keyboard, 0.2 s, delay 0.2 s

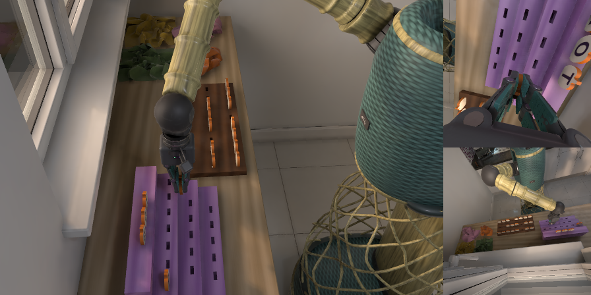R -98 865 780, 0 100 2, -100 1 -6, 7. Camera 1026, 1 69 72, 100 -1 0

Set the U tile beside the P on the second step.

> a5 r2 s49 x7
